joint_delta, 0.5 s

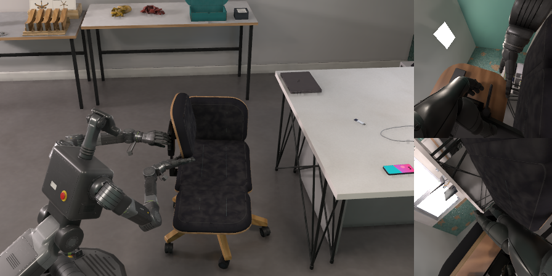R joints 62 0 -54 82 111 55 74, 722 19 748, 64 10 76, 77 -16 -62, 49, tips 69 87 87, 34 146 93, 5 157 97, -22 148 92, -50 125 80. L joints 78 50 -57 85 -16 31 44, 720 157 713, 76 -51 -41, 14 74 -66, 85, tips 15 3 124, 21 -96 125, 4 -97 125, -12 -97 121, -28 -98 106. Torso joints 39. Base. Camera -637 -1735 2197, 56 64 -53, 75 -66 1

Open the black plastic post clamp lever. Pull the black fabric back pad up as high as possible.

R505496504502491501507500t500500501i500500500r503487516l501502496 L495502501504501498498501t500501500i500500500m500500500r500500500l500501500 T501 B500500500
